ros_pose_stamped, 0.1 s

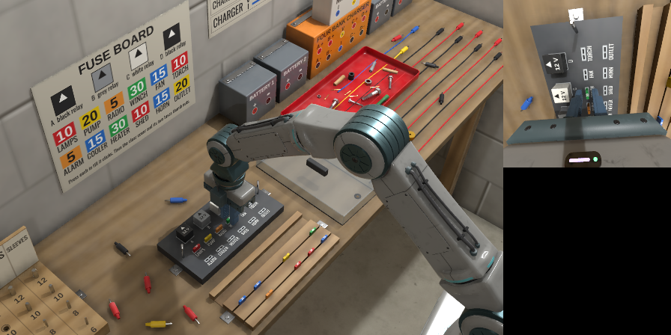R 650 -41 41, 0 0 -100, -99 14 0, 18. Base. Camera 124 705 1150, 37 -59 -72, -84 -54 1
pose: {position: {x: 0.6495, y: -0.0413, z: 0.0407}, orientation: {x: -0.654, y: 0.756, z: -0.001, w: 0.002}}
gripper: {position: 0.0179}
base: {forward: 0.0000, left: 0.0000, turn_left: 0.000}

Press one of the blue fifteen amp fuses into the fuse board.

pose: {position: {x: 0.6490, y: -0.0404, z: 0.0456}, orientation: {x: -0.654, y: 0.756, z: -0.002, w: 0.003}}
base: {forward: -0.0001, left: 0.0000, turn_left: 0.000}
